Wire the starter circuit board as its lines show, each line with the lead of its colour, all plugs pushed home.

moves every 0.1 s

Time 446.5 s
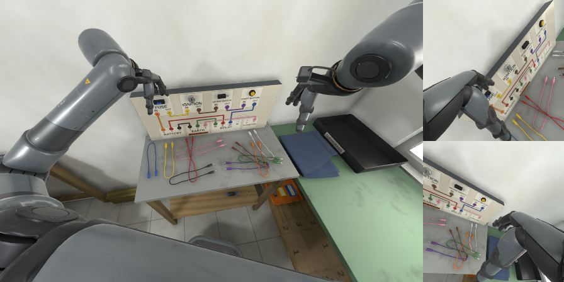C551 R562564330500600500519500598096t517487622i529606624m506607625r482607621e624551257 L450576362499600500480500402096t517513622i529394624m506393625r482393621e389574283 E512551

hold
R500497500 L500497500
R500490500e500491500 L500490500e500491500
R500483500e500482499 L500482500e500482499
R500480499e500478499 L500479499e500478499
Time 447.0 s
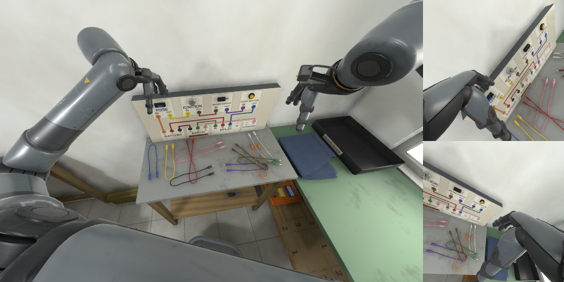C551 R562564330500600500519500598096t517487622i529606624m506607625r482607621e624552258 L450576362499600500480500402096t517513622i529394624m506393625r482393621e389575283 E512551

R500483499e500482499 L500483499e500482499
R500489500e500489500 L500490500e500489500
hold
hold
hold
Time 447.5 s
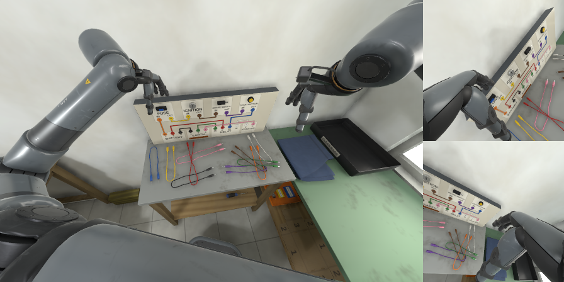C551 R562564330500600500519500598096t517487622i529606623m506607625r482607621e624551257 L450576362499600500480500402096t517513622i529394623m506393625r482393621e389574283 E512551

hold
hold
R500500499 Lm500501500
Lm500515500r501508501
Lm500547486r503537497
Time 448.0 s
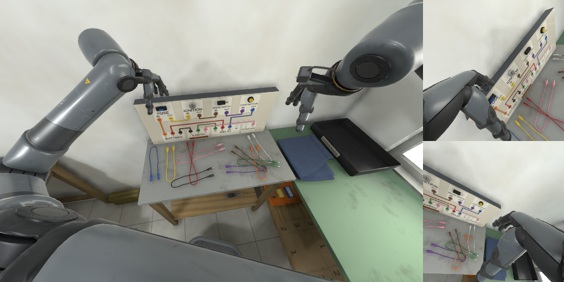C551 R562564330500600500519500598096t517487622i529606623m506607625r482607621e624551258 L450576362499600500480500402096t517513622i529394623m506403625r483398622e389574283 E512551

Li500501500m500555466r505562472
Lm500542454r504555453
Lm500518465r501528452
hold
Lm500502494
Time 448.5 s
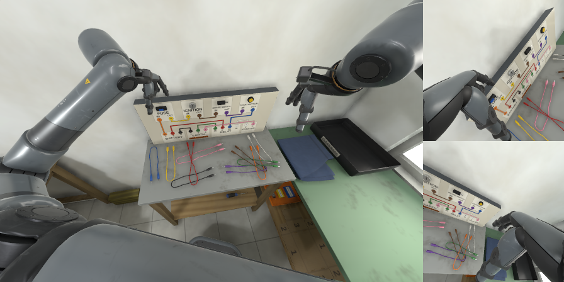C551 R562564330500600500519500598096t517487622i529606624m506607625r482607621e624551258 L450576362499600500480500402071t517513622i529395624m506456576r487460569e389574283 E512551

Lr500500496
Rm500499500
Rm500485500r501492501
Rm500453486r503463497
Ri500499500m500445466r505438472
Rm500458454r504446451
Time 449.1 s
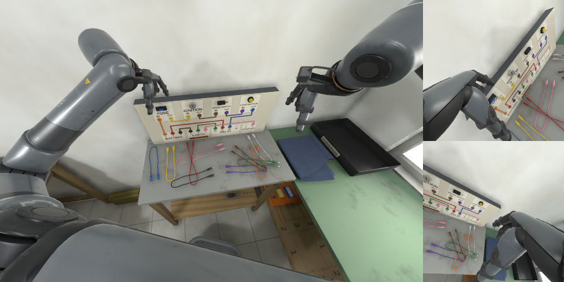C551 R562564330500600500519500598080t517487622i529606624m506562611r485568616e624551258 L450576362499600500480500402071t517513622i529395624m506456575r487460567e389574283 E512551

Rm500482465r502472455
Rr500494475
Rm500498494r500498492
Rr500500495
R501500497t500505502i499490502r500501496 L499503498500499499500t500495502i499510502
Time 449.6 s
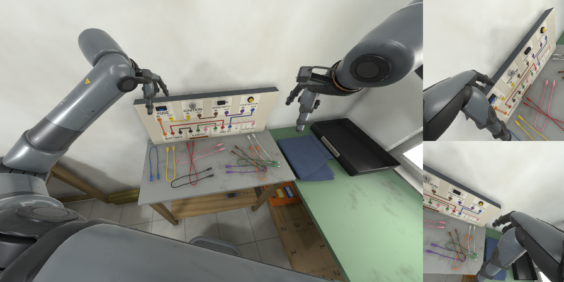C551 R562564330500600500519500598071t517487622i529605624m506544575r487539570e624551258 L450576362499600500480500402071t517513622i529395624m506456575r487460567e389574283 E512551

R501500493t500511502i498484500 L497510495499497498500t500489502i498516500
R501500492i499485498 L494518491498494497500i499515498
R500499495t500510500i499489492 L491525488498491496500t500490500i499511492
Rt500509496i499489486 L488531486498490494500t500491496i499511486
Rt500511491i499489488 L487536485497488493500t500489491i499511488
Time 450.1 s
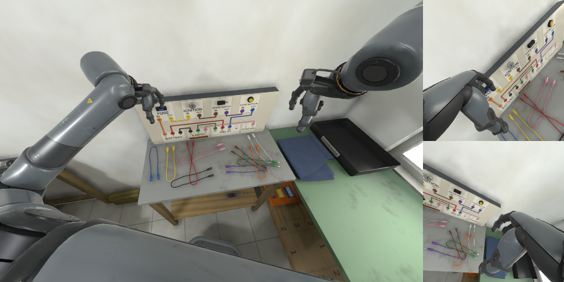C551 R562564328500600500519500598044t517502623i527582617m506544575r487540567e625550256 L446587357507600498493498400045t517498623i527418617m506456575r487460567e387581273 E512551

Rt500512485i499490492 L486540483497487493500t500488485i499510492
Rt500511487i499490497 L486540482498487492500t500489487i499510497
Rt500510492i499494499 L486540482499487492500t500490492i499506499
Rt500510497i499495500 L486540482499487492500t500490497i499505500
Rt500511499i499495500 L487540482499487492500t500489499i500505500
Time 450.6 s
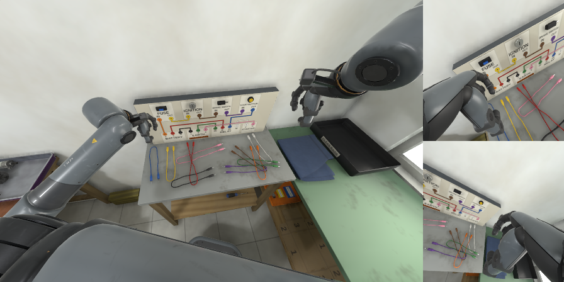C551 R562564328500600500519500598020t517520608i526569609m506544575r487540567e625550256 L439610348523597498517494402021t517480608i526431609m506456575r487460567e389594250 E512551

Rt501506498i500493497m500500499r500500499 L487540482499487492500t501494499i500507498m500500499r500499499
Rt500497500i500498500m500501500r500500499 L487538483500488493500t500503500i500502500m500499500r500499500
Rt500499501m500500501r500499500 L489533485500489494500t500501500m500500501
Rt500501501m500500501r500500501 L492525488500491495500t500499500m500500501r500500501
L494519491500494497500
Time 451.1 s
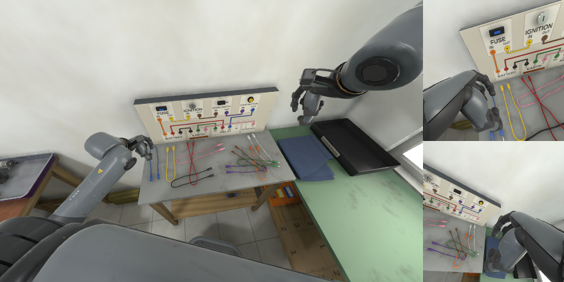C551 R562564328500600500519500598014t518524608i526565609m506544575r487540567e625550256 L433628339536593504537490408014t518476607i526435609m506456575r487459567e397600230 E512551

Rt500505498i499494498m500500499r500500499 L496512495500496498500t500496499i500505498m500500499
Rt501515494i499485492m500500497r500500497 Lt501486495i499514493m500500497r500500497
Rt500501500i500501500m500500499r500500499 L500501500t500498500i500502500m500500499r500501500
Rm500500501r500500501 Lt499502502i500495503m500500501
Rt499493503 Lt499506503i501491504r500500501
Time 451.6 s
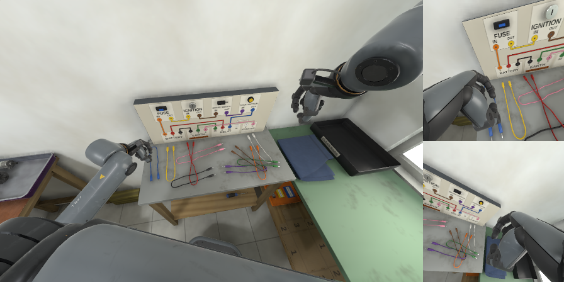C551 R562564328500600500519500598006t518531606i525562607m506544574r487540566e625550255 L433632338537593506540490409005t518469606i525439608m506456574r487460566e399601226 E512551

hold
R497502499500500502500
R492504499500501506500
R486505499499501511500e501506498
R480506497499502516500e501507496
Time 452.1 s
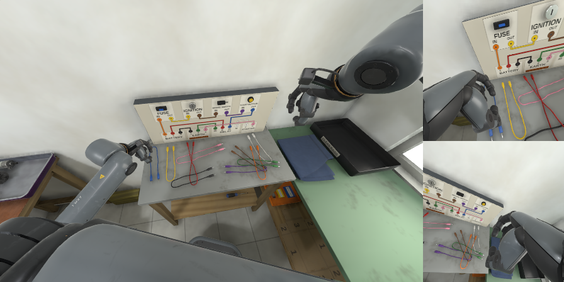C551 R558566327491600500520502598010t517527607i526565608m506544575r487540567e625552255 L433631338537593506540490409011t517472608i526435609m506456575r487460566e399601227 E512551

R475506496498503520500e501510496
R470505494497505525500e501510494
R466503492495506529500e501513493
R464499491492508534500e501514491
R463493490489511538500e501517490
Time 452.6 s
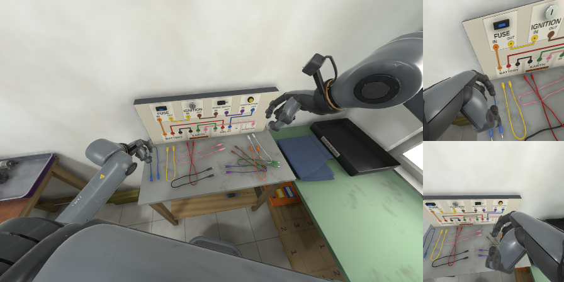C551 R539567323443582495524523594010t517527607i526565609m506544575r487540567e626558252 L433632338537593506540490409011t517472608i526435609m506456575r487460566e399601227 E512551

R465487490485513542500e500519489
R468480491481514546500e500521487
R474473494477517550500e500522483
R484468498472519552500e499521481
R495465503467519554500e499521479
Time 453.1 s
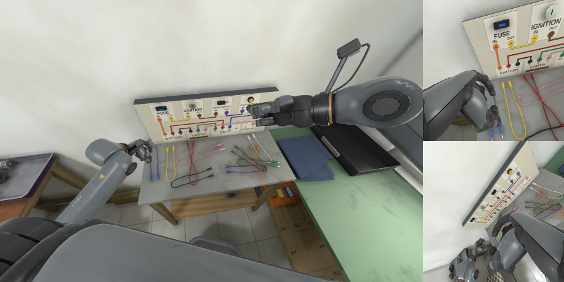C551 R522552320400506503506573568010t517527607i526565609m506544575r487540567e626569244 L433631338537593506540490409011t517472608i526435609m506456575r487460566e399601227 E512551

R508464510463519557500e497522478
R523469517459520558500e496522476
R536477523456519560500e496520474
R547488527455519562500
R557503529455519563500
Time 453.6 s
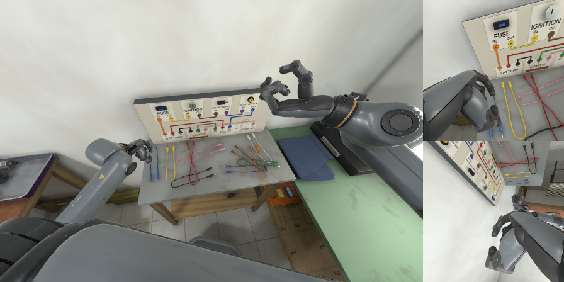C551 R539535332452439564429569513010t517527607i526565609m506544575r487540567e624579231 L432631338537593506540490409011t517472608i526435609m506456575r487460566e399601227 E512551

R563518526455518564500
R567534522456518564500
R566547516459519564500
R564560508461522564500e489511469
R558568498464523561500e490507469
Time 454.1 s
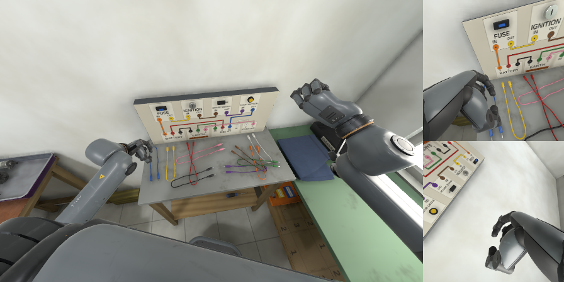C551 R577558344528506596410467528010t517527607i526565609m506544575r487540567e620586214 L432631338537593506540490409011t517472608i526435609m506456575r487460566e399601227 E512551

R551572488467525559500e490505470
R544574479469527556500e490503471
R535572471472529551500e490501473
R528570466474530546500e490500475
R522563462477529541500e490499477
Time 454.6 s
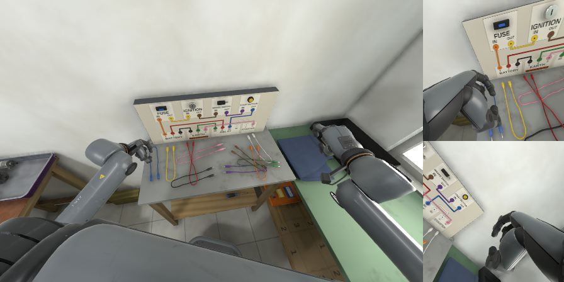C551 R599600331518582555495445584010t517527607i526565609m506544575r487540567e614587198 L432631338537593506540490409011t517472608i526435609m506456575r487460566e399601227 E512551

R518557460479529538500e490498478
R515549461481528533500e491498482
R512540464484526528500e492498485
R509530470487522523500e493499488
R506522476490518518500e494499491
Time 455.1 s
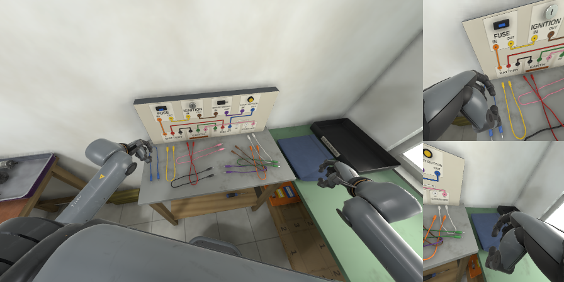C551 R606626310480595524560492580010t517527607i526565609m506544575r487540567e609586188 L432631338537593506540490409011t517472608i526435609m506456575r487460566e399601227 E512551

R504516482492514514500e495500493
R502511487494509510500e497499495
R502506492497506506500e498499497
R501503496
hold
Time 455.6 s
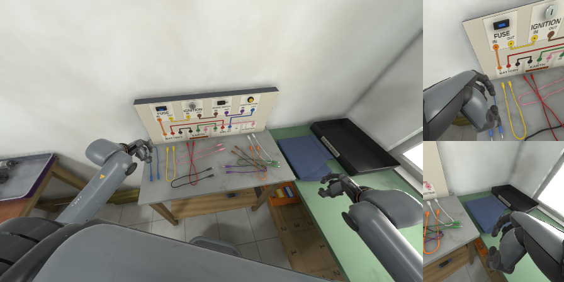C551 R607632303468593520572510569010t517527607i526565609m506544575r487540567e607586185 L433632338537593506540490409011t517472608i526435609m506456575r487460566e399601227 E512551

hold
R500500500499500500500
R500500500 B500500495
B500500486
B500500474
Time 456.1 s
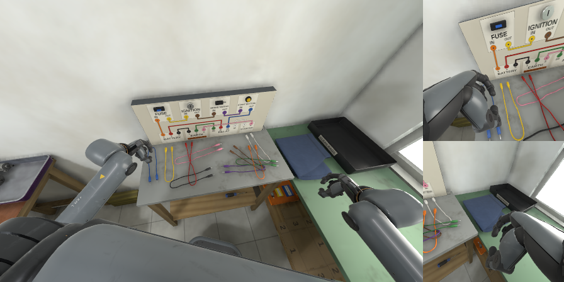C551 R607632303468593519572511569010t517527607i526565609m506544575r487540567e608586186 L433632338537593506540490409011t517472608i526435609m506456575r487460566e399601225 E512551

L501500500 B500500463
R501500499 B500500454
B500500446
L501500500 B500500441
B500500435
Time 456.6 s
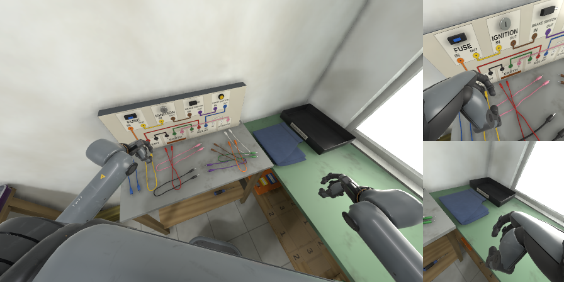C551 R607632303468593519572511569010t517527607i526565609m506544575r487540567e608586188 L433632338537593505540490409011t517472608i526435609m506456575r487460566e399601224 E512551

R500500499 B500500429
B500500424
B500500421
B500500421
B500500421
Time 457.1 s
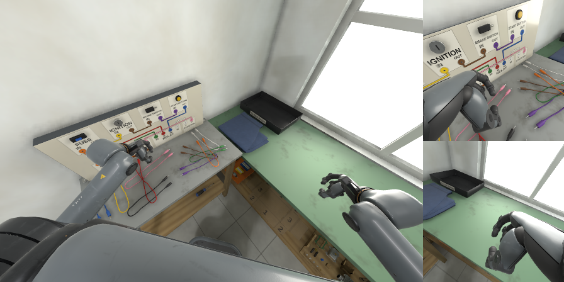C551 R607632302468593519572511569010t517527607i526565609m506544575r487540567e608586188 L433632338537593505540489409011t517472608i526435609m506456575r487460566e399601224 E512551

B500500422
B500500425
B500500430
B500500436
B500500443
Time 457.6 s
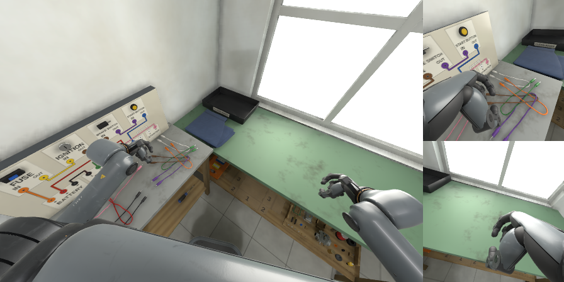C551 R607632302468593519572511569010t517527607i526565609m506544575r487540567e608586187 L433632338537593505540490409011t517472608i526435609m506456575r487460566e399601225 E512551

B500500451
B500500460
R500499501 B500500468
L499500500 B500500477
R499500501 B500500488
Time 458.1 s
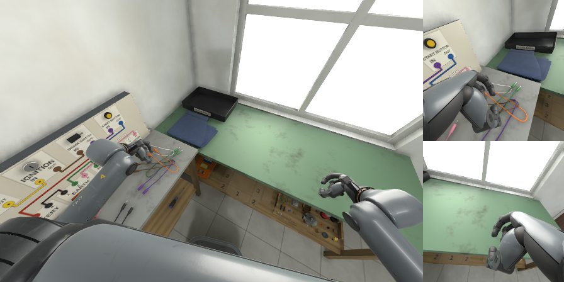C551 R607632303468593519572511569010t517527607i526565609m506544575r487540567e607586185 L433632338537593506540490409011t517472608i526435609m506456575r487460566e399601226 E512551

L499500499 B503500497
B515500501
B530500501
L501502505 B543500500
B549500500
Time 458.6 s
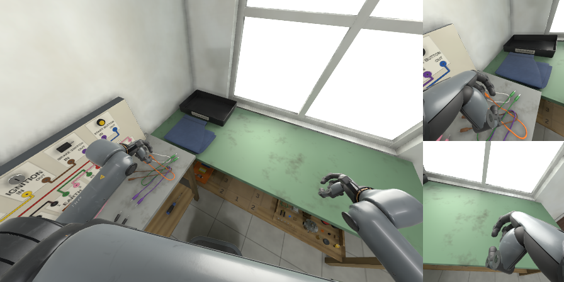C551 R607632303468593520572510569010t517527607i526565609m506544575r487540567e607586183 L433631338537593506540490409011t517472608i526435609m506456575r487460566e398601224 E512551

B546500500
B538500500
B523500500
B508500501
B500500506
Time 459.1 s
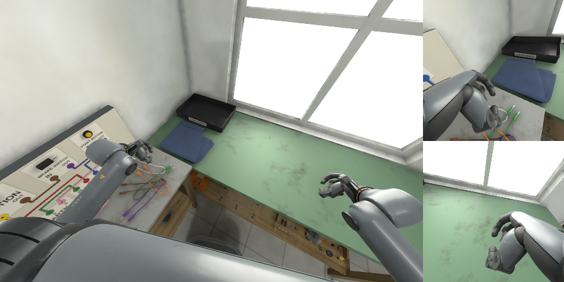C551 R607632303468593519572511569010t517527607i526565609m506544575r487540567e607586184 L433632338537593505540489409011t517472608i526435609m506456575r487460566e399601226 E512551

B498500514
B499500523
R500501503 L499501502 B500500531
R499501503 B501500538
B500500545
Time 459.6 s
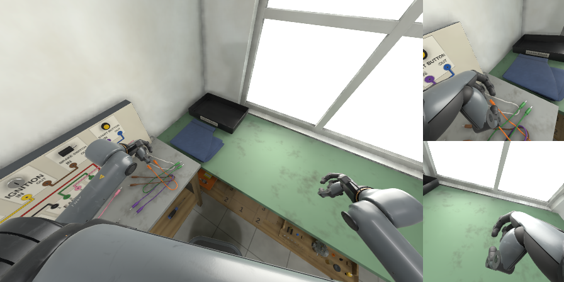C551 R606632303468593519572511569010t517527607i526565609m506544575r487540567e606586183 L432632338537593505540489409011t517472608i526435609m506456575r487460566e399601228 E512551

B500500551
L499499498 B500500557
L499500499 B500500563
R500500502 B500500568
B500500572
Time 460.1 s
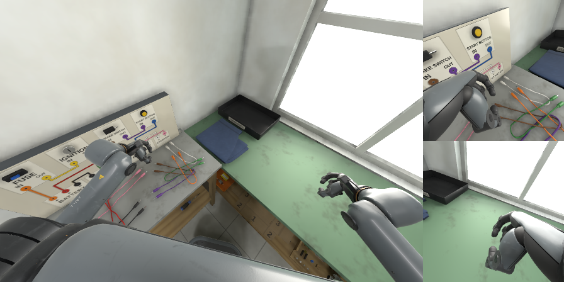C551 R606632303468593519572511569010t517527607i526565609m506544575r487540567e606586182 L432632338537593505540490409011t517472608i526435609m506456575r487460566e399600229 E512551

B500500576
B500500579
B500500580
B500500581
B500500582
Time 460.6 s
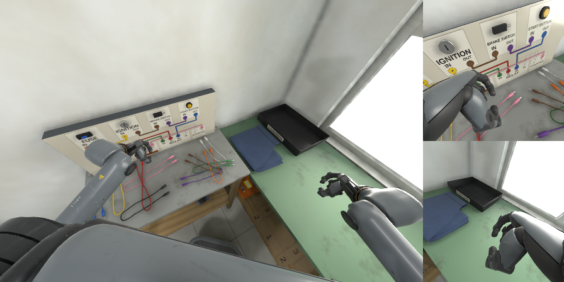C551 R606632303468593519572511569010t517527607i526565609m506544575r487540567e606586182 L432632338537593506540490409011t517472608i526435609m506456575r487460566e399600229 E512551

B500500582
B500500581
B500500578
B500500576
B500500573
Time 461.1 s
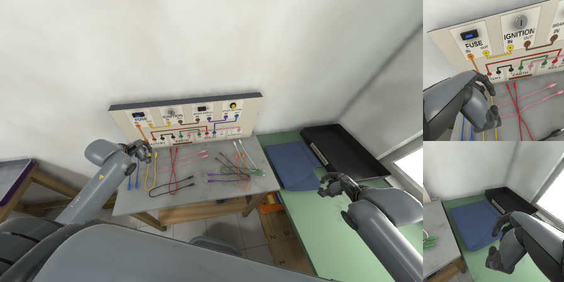C551 R606632303468593519572511569010t517527607i526565609m506544575r487540567e606586182 L432632338537593506540490409011t517472608i526435609m506456575r487460566e399600229 E512551

B500500569
B500500563
B500500557
R500500499 B500500551
B500500544
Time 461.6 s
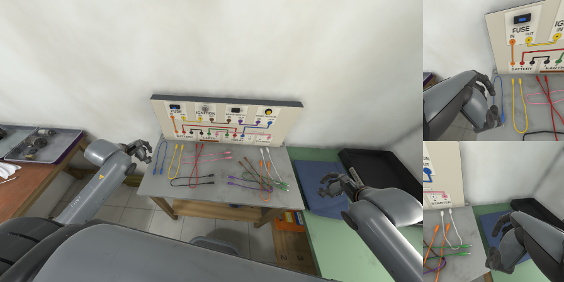C551 R606632303468593519572511569010t517527607i526565609m506544575r487540567e607586184 L432632338537593506540490409011t517472608i526435609m506456575r487460566e399600228 E512551

B500500538
L501500500 B500500531
B500500523
R501500499 B500500514
L501500501 B500500507
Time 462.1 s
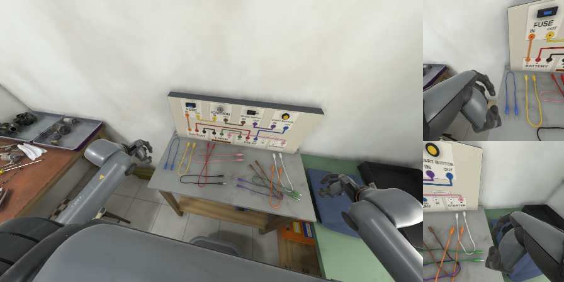C551 R607632303468593519572511569010t517527607i526565609m506544575r487540567e607586185 L432632338537593506540490409011t517472608i526435609m506456575r487460566e399601226 E512551

hold
hold
hold
E490498
E471495
E454493
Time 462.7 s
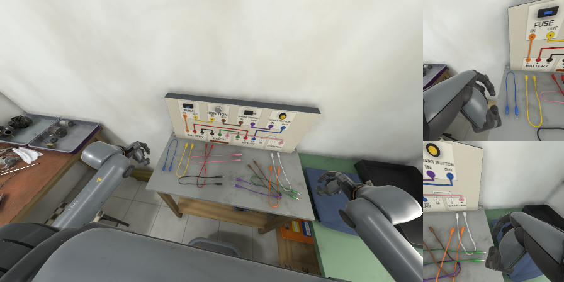C550 R603632307467593518569511571010t517527607i526565609m506544575r487540567e609586189 L428632335537593507544490411011t517472608i526435609m506456575r487460566e399601222 E509550

E454493
hold
hold
hold
hold
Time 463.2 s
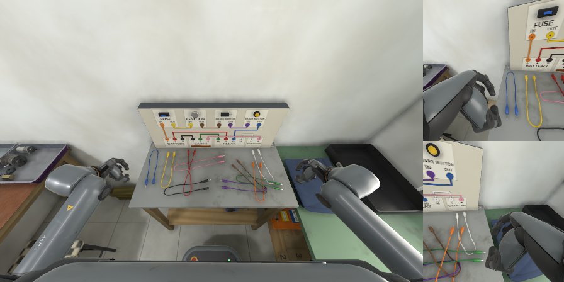C549 R590632322465593513557511582010t517527607i526565609m506544575r487540567e614587207 L412632322535593513557490419011t517472608i526435609m506456575r487460566e402601206 E500549

hold
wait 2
R492503502500496499500
R484507505499492498500
R477510507499489497500
R470513509499486496500
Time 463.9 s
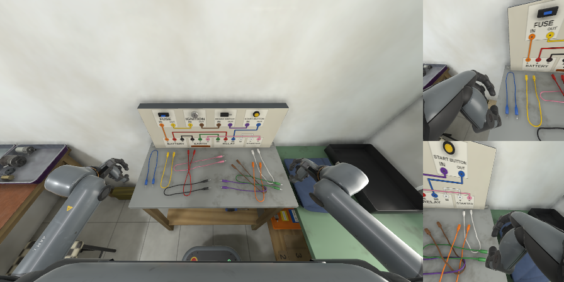C549 R583635324466594508548510587010t517527607i526565609m506544575r487540567e616587211 L412632322535593513557490419011t517472608i526435609m506456575r487460566e402601206 E500549

R464515511499483495500
R459517512499481494500
R457518511499480494500
R457518511500480495500
R457518512501480495500
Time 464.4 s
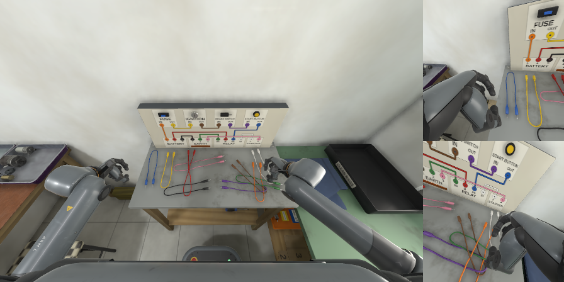C549 R562645329476597496515508599010t517527607i526565609m506544575r487540567e616593229 L412632321535593513557490419011t517472608i526435609m506456575r487460566e402601205 E500549

R458518512502480495500
R458519511502481495500
R459520510502482495500
R466521509502484496500
R477522506502489498500
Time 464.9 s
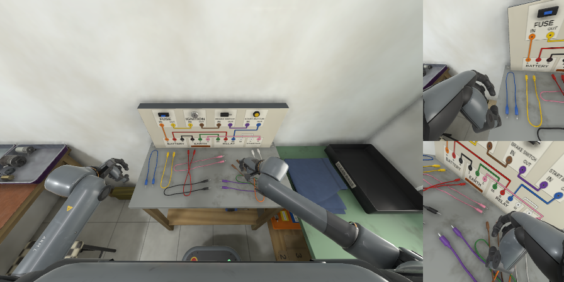C549 R540656335489599493480505598010t517527607i526565609m506544575r487540567e609601245 L412632321535593513557490419011t517472608i526435609m506456575r487460566e402601205 E500549

R488520503501494499500
R496516500
R500509500
hold
hold
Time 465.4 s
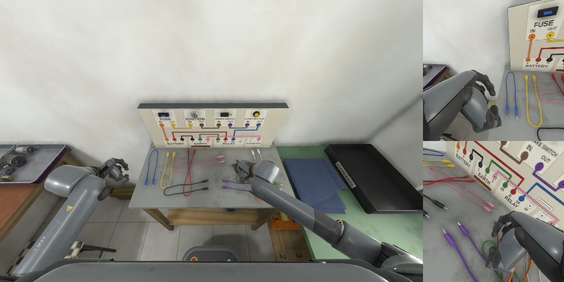C549 R537663336490599493475504597010t517527607i526565609m506544575r487540567e606604247 L412632322535593513557490419011t517472608i526435609m506456575r487460566e402601206 E500549

hold
R500503503t500502500i500498500e501498504
R500507507t501508497i499493497m500500499r500500499
R501515512500499500500t500502500i500499500m500499500r500501500
R501521514t501504499i500496499m500500499r500500499
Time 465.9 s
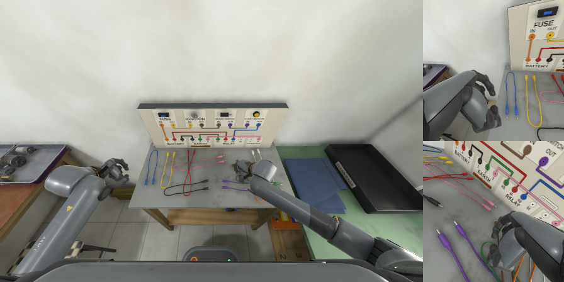C549 R537668340490599493475504597004t518532606i525561607m506543575r487541566e605604250 L412632322535593513557490419011t517472608i526435609m506456575r487460566e402601206 E500549

R501517509t502514495i499488494m500500497r500500498
R500510502t500499501i500501501m500501500r500500501
R501506500t500506498i499493498m500500499r500500499
R500504500t499492503i501507504m500500502r500500501
R500502500t499495502r500500501
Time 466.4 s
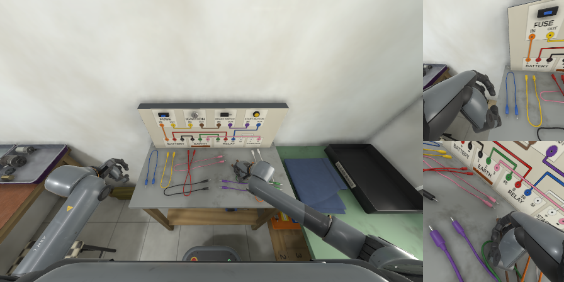C549 R537673342490599493475504597000t518536606i525557607m506544574r487540566e602606251 L412632322535593513557490419011t517472608i526435609m506456575r487460566e402601206 E500549

hold
hold
Ri500501501
Ri500501501
R500502500i500501501
R500504500
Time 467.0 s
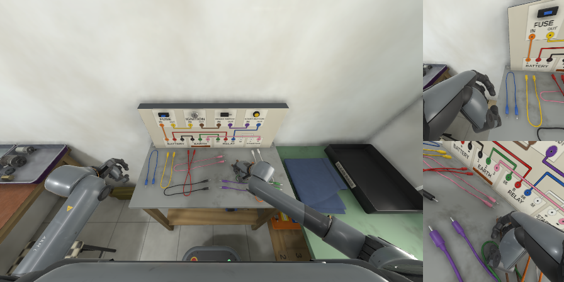C549 R537673342490599493475504597004t517531607i525560608m506544575r487540567e602606251 L412632322535593513557490419011t517472608i526435609m506456575r487460566e402601206 E500549

R500500500
hold
Ri500501501
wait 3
Ri500500501
R500502500t500505500i499495500
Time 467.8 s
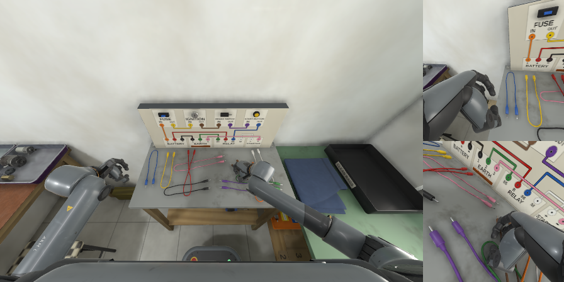C549 R537673342490599493475504597004t517532608i525561609m506544575r487540567e602606251 L412632322535593513557490419011t517472608i526435609m506456575r487460566e402601206 E500549

hold
Ri499495500
Rt500503500i499495500
Rt500503500i500495500
Rt500503500i500496500
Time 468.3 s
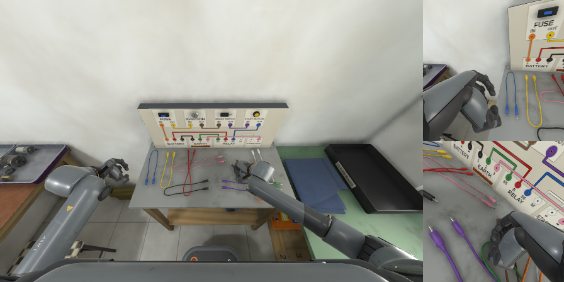C549 R537673342490599493475504597000t517538608i524552609m506544575r487540567e602606251 L412632322535593513557490419011t517472608i526435609m506456575r487460566e402601206 E500549

Rt500503500i500496500
Rt500504500i500496499
R501503500i500495499
Rt500501499i500498499
Rt501504498i500496498m500500498r500500498
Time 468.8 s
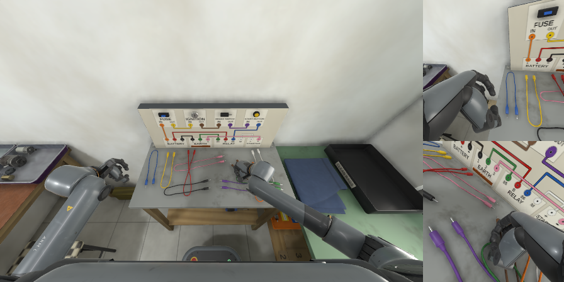C549 R537673342490599493475504597000t517538608i524551609m506544575r487540567e602606251 L412632322535593513557490419011t517472608i526435609m506456575r487460566e402601206 E500549

R500503499t501507497i500494496m500500497r500500497
R500499499t501507497
R500495499m500500497r500500497
R500488500m500500497r500500497
R500482500m500500497r500500497
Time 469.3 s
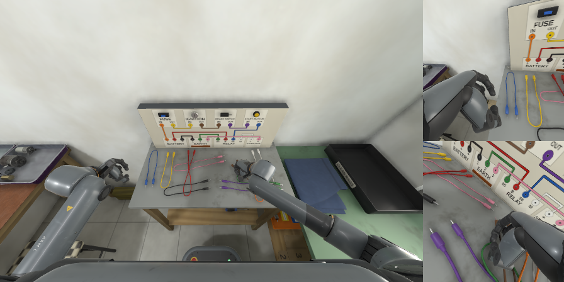C549 R537669341490599493475504597000t517538608i524551609m506544570r487540562e603606251 L412632321535593513557490419011t517472608i526435609m506456575r487460566e402601205 E500549

R500475500t501505497i500495497m500500497r500500497
R501469501t501503498i500497498m500500497r500500497
R502462501499500501500r500501498
R503457500499500502500
R505456499498500503500r500501500
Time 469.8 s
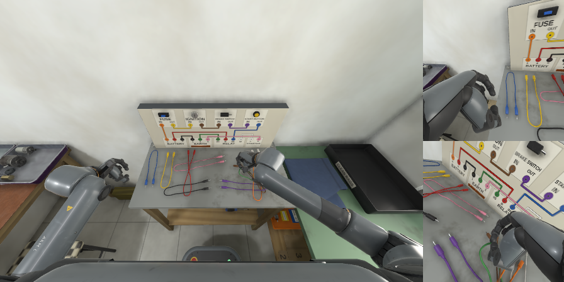C549 R538649341488599492475504597000t517537608i524551609m506544567r487541559e608600252 L412632321535593513557490419011t517472608i526435609m506456575r487460566e402601205 E500549

R506456499497500503500
R507457499497500504500t501504498i500496498e516479505
R509458499497500504500t501505498
R509457499497500504500t501506497i500495497m500501499r500501499
R509457498496500505500m500501498r500501498
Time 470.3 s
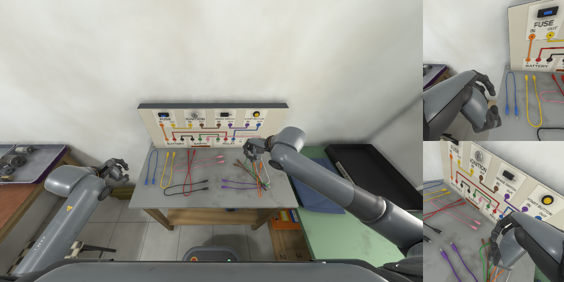C549 R542625340480597487474508596000t517538608i524551609m506545566r487542558e616589254 L412632321535593513557490419011t517472608i526435609m506456575r487460566e402601205 E500549

R509456498496500505500
R509457499497500504500m500500498
R509457499497500504500t501507496i500494496
R508458499497500505500t501506497i500495497r500500499
R507461499497500504500t501504498i500496498
